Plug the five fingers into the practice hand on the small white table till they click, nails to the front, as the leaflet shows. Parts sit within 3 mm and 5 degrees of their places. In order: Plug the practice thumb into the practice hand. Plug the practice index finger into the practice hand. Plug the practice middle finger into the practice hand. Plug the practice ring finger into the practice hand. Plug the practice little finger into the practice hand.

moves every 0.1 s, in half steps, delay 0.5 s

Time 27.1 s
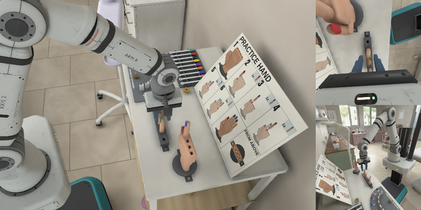C552 R506680374500600500402500479032e439564349

R500500498500500500468
hold
R500500500
hold
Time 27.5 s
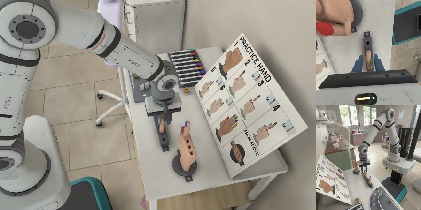C552 R506687374501600500402501479032e442565350

hold
hold
hold
hold
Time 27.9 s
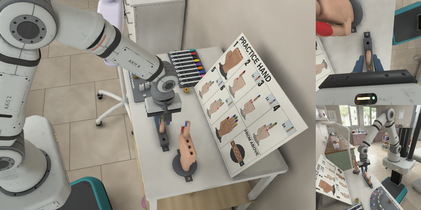C552 R506687374501600500402501479023e442565350

R500490500
R500476500
R500454500
R499436496
R506424477
R512420457
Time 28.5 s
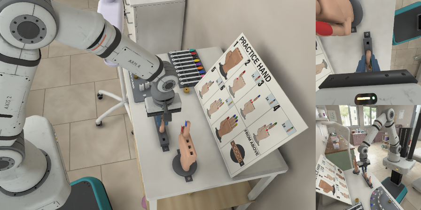C552 R506687374501600500402501479015e442565350

R516420442
R517422438
R518424434
R518428432
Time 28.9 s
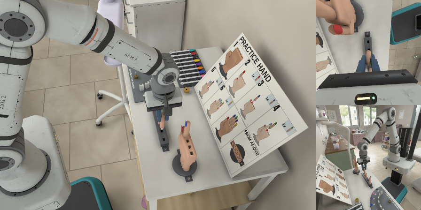C552 R506678374501600500402501479015e437562348

R519438427
R521454427500500498500
R535480447
R548502473
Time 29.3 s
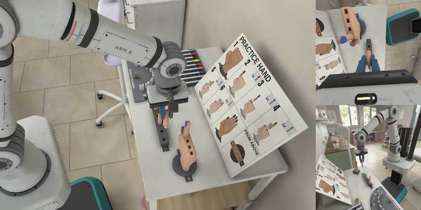C552 R509660363501600501402501479015e429558341

R548514497
R540512509
R525506512
R516506509
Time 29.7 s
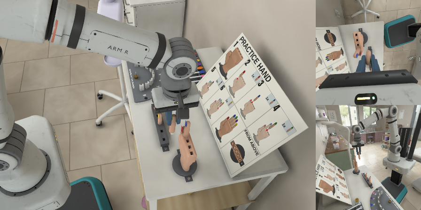C552 R513647347501600501402501479015e426557336

hold
hold
hold
R500508498
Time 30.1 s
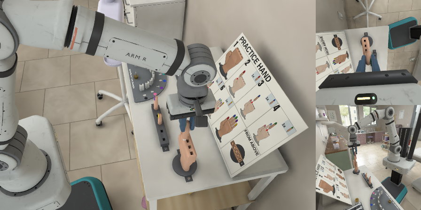C552 R522648345501600500402501479015e434560336

R500514498
R500516498
R500514500
R500516500
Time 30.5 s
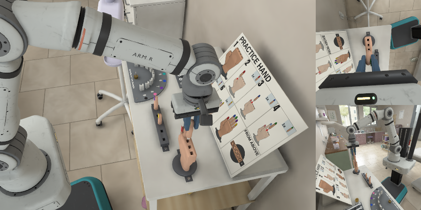C552 R524649346502600500402502479015e436561336

R500518500
R498522500
R500522500
R500520500
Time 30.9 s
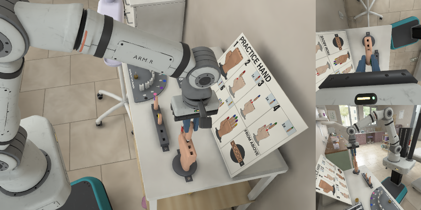C552 R524652345501600500402501479015e437561336

R500522502
R500518500
R500512500
R500504500
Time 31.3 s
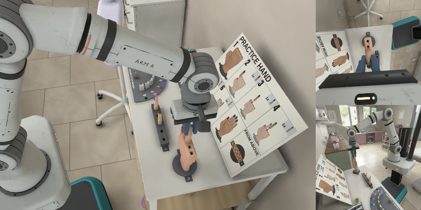C552 R524655345502600500402502479015e438562336

R500496500
R500494500
hold
hold
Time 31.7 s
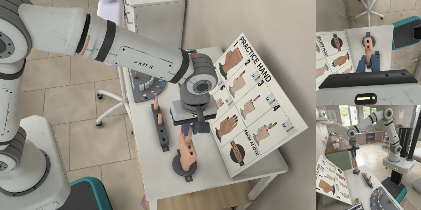C552 R524656345502600501402503479015e438562336

R500494500500500500517
hold
hold
hold
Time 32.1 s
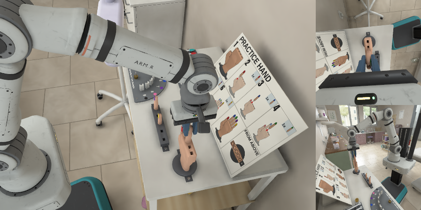C552 R524656345502600501402502479015e438562336

hold
R498500500
hold
hold
hold
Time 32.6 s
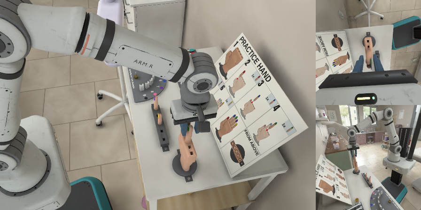C552 R525655345502600501402502479032e438561336

R500490500
R500476500
R500456500
R497444505
R487458531
R475486560
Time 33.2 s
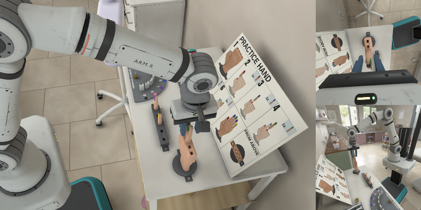C552 R524655345502600501402502479032e438561336

R466516578498500502500
R463536582
R463544582
R463546582
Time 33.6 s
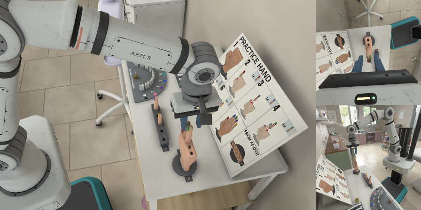C552 R524646346502600501402502479032e435560336

R463548582
R465550582
R464550580
R464550578
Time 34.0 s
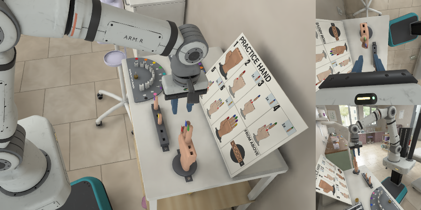C552 R518648361501600500402501479032e432559340

R467550573
R470550567
R477544551500500502500
R483538538
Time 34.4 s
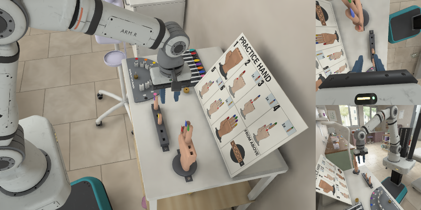C552 R510659379501600499402501479032e432560347

R490528522
R494518509
R496508503
hold
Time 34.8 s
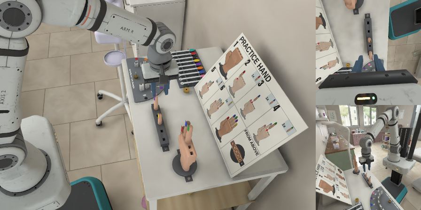C552 R502670395501600499402501479032e434563355

hold
hold
R502510500
R502522500
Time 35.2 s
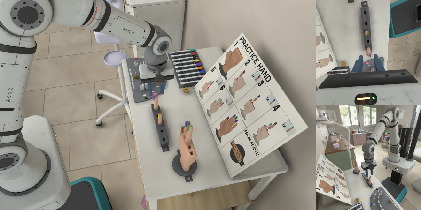C552 R500676401500600499402500479032e436565359

R500534500
R498540498
R500538500
R500530500
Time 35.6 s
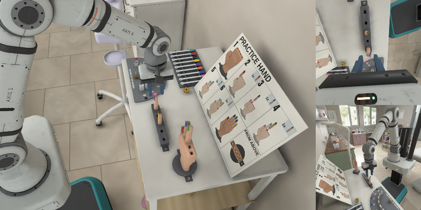C552 R500677401500600500402500479032e436565359

R500518500
R500512500
R500506500
hold
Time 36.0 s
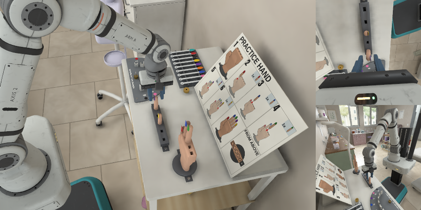C552 R500684401500600500402500479032e439567361

R500498498500500500468
hold
R500500500
hold
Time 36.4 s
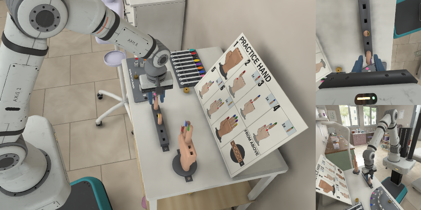C552 R500689401500600500402500479032e441569362

hold
hold
hold
hold
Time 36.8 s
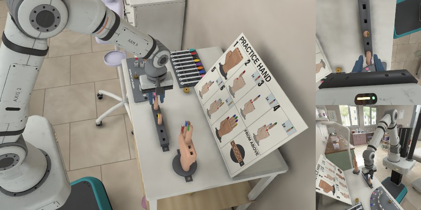C552 R500688401500600500402500479026e441569362

R500488500
R500472500
R500450500
R499432496
R505422475
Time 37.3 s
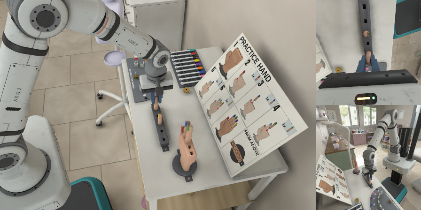C552 R500689401500600500402500479015e441569362

R512422447
R518432423
R522444412500500500500
R523450408
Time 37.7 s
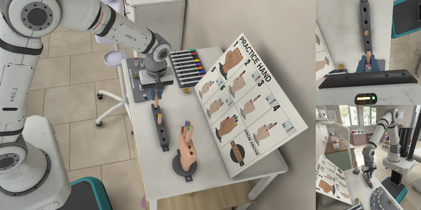C552 R500683401500600500402500479015e439567361

R523452404
R523454404
R523458404500500498500
R524462402
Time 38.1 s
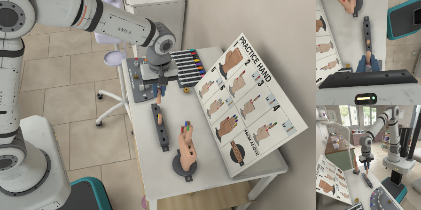C552 R503665388500600500402500479015e432561352

R522466400
R524474400
R527484405
R537498426
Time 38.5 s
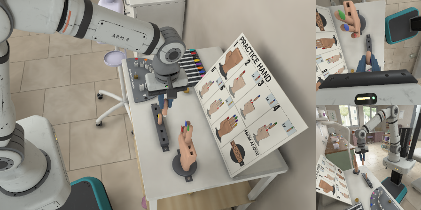C552 R508655367501600501402501479015e427558343

R549508456
R549514489
R541512511
R526506518
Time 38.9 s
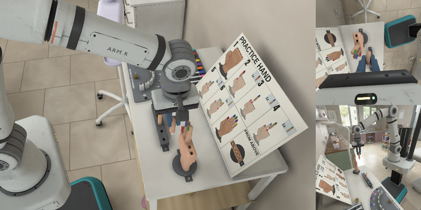C552 R513648346501600501402502479015e426557336

R515504514
R507502507
hold
hold
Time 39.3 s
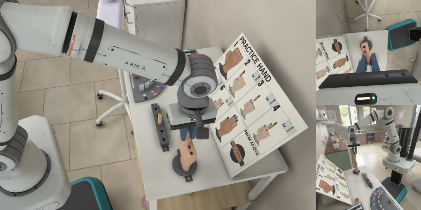C552 R522650338501600500402501479015e434560333

hold
R500508498
R500516498
R500516498
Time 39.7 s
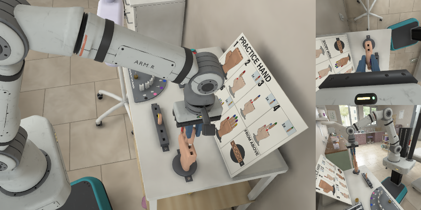C552 R526651341501600500402501479015e437561335

R500514498
R500516500
R500518500
R498522500
R498522500
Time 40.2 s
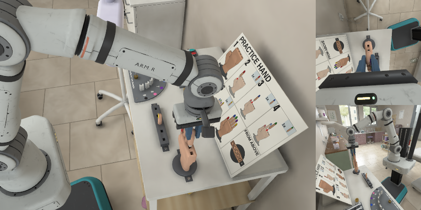C552 R526653341501600500402501479015e438562335

R500520500
R500520500
R500518500
R500510500
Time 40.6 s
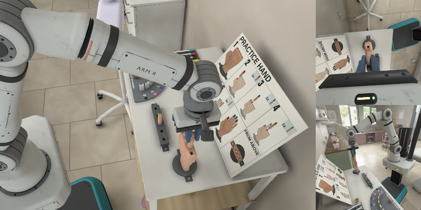C552 R526657340501600500402501479015e439562335

R500502500
R500496500
R500494500500500500500
hold
hold
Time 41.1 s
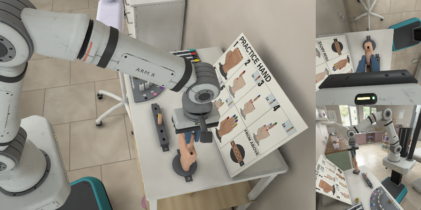C552 R526657340502600500402502479015e439562335

R500494500500500500518
hold
hold
hold
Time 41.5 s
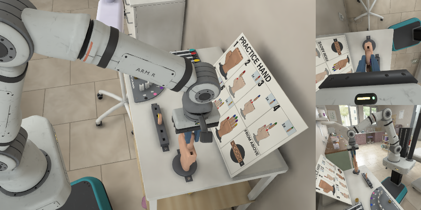C552 R526657340502600500402502479015e439562335

hold
hold
R498500500
hold
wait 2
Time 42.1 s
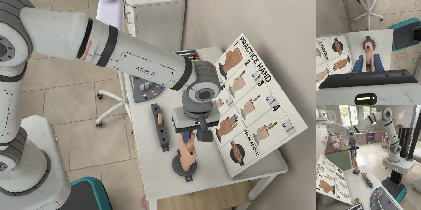C552 R526656340502600500402502479033e439562335

R500490500
R500476500
R500456500
R498440502
R490440520
R478454543
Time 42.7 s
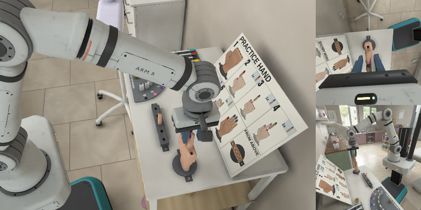C552 R525656340502600500402502479033e439562335

R466486566
R460520579500500502500
R459540583
R459546583
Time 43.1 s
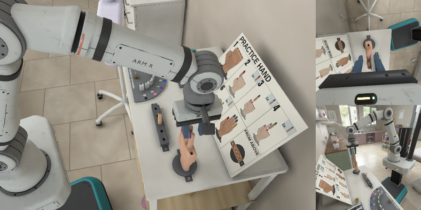C552 R525648341502600500402502479033e436561334

R458550579
R459554575
R464564568
R469572561500500502500
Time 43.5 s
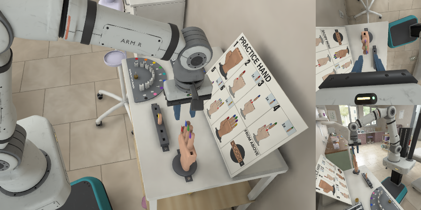C552 R519644353502600500402502479033e430559338

R476576547
R482576536
R488566521
R494554511
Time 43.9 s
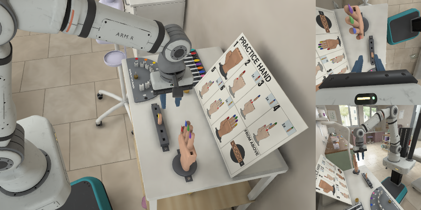C552 R511654369502600500402502479033e429559343

R496536503
R498522500
hold
R500502500
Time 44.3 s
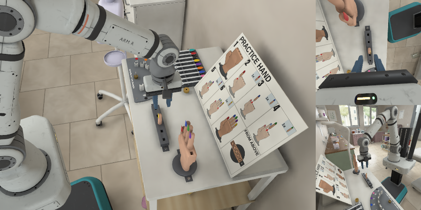C552 R504672382501600500402500479033e434562349

hold
hold
R500510500
R500522500
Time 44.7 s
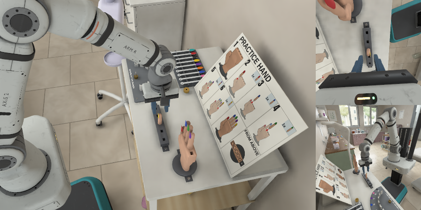C552 R504680383501600500402501479033e438564352

R500536500
R500542500
R500538500
R500528500
R500520498
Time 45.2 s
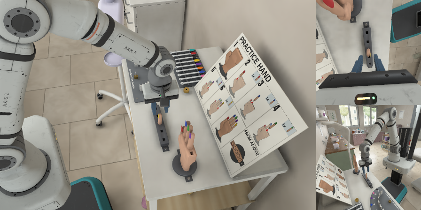C552 R504681383501600500402501479033e438564352

R500512500
R500504500
hold
R500500500500500500468
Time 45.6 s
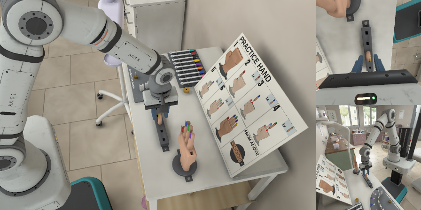C552 R504690383501600500402500479033e443567354

R500500500
hold
hold
hold
